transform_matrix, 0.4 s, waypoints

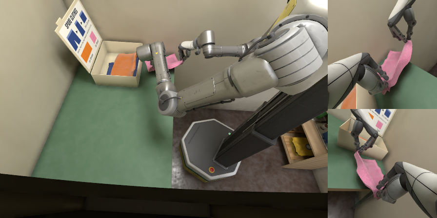R 510 -145 893, 9 0 -100, 100 2 9, 1, tips 16 36 134, 25 52 135, 2 54 136, -11 50 131. L 622 8 891, 3 -8 -100, -33 94 -8, 0, tips 16 -36 134, 26 -51 135, 3 -49 134, -11 -51 131. Base. Camera 163 632 1654, 26 -43 -87, -83 -56 3
right matrix: -0.022 0.996 0.086 0.510 1.000 0.022 -0.001 -0.145 -0.003 0.086 -0.996 0.893; gripper: 0.001; thumb: 0.016 0.036 0.134; index: 0.025 0.052 0.135; middle: 0.002 0.054 0.136; ring: -0.011 0.050 0.131
left matrix: -0.945 -0.327 0.028 0.622 -0.328 0.941 -0.079 0.008 -0.001 -0.084 -0.996 0.891; gripper: 0.000; thumb: 0.016 -0.036 0.134; index: 0.026 -0.051 0.135; middle: 0.003 -0.049 0.134; ring: -0.011 -0.051 0.131
base: 0.000 0.000 0.000

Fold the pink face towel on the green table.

right matrix: -0.026 0.996 0.090 0.509 1.000 0.026 0.000 -0.142 -0.002 0.090 -0.996 0.900; gripper: 0.000; thumb: 0.020 0.068 0.120; index: 0.020 0.034 0.126; middle: 0.005 0.042 0.130; ring: -0.011 0.051 0.131
left matrix: -0.940 -0.339 0.029 0.621 -0.340 0.937 -0.082 0.013 0.000 -0.087 -0.996 0.899; thumb: 0.019 -0.066 0.121; index: 0.020 -0.034 0.126; middle: 0.005 -0.042 0.130; ring: -0.011 -0.052 0.131
